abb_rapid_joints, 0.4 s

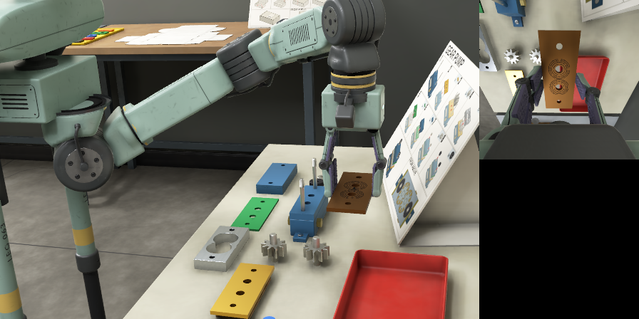R joints -31 114 78 77 68 106 38, 759 -111 1011, -1 0 -100, 100 0 -1, 56. Torso joints 573. Base. Camera 920 -1076 1406, -31 89 -34, 95 31 -7
MoveAbsJ [-31.1,114.3,78.2,77.1,67.5,106.0,38.0], vmax, fine, tool0;
g_MoveTo 55.5;
Set_torso [573.1];
Set_base [0.0,0.0,0.0];

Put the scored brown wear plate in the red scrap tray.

MoveAbsJ [-13.8,113.1,84.9,58.3,72.4,105.8,41.7], vmax, fine, tool0;
g_MoveTo 45.7;
Set_base [-0.1,0.0,0.0];
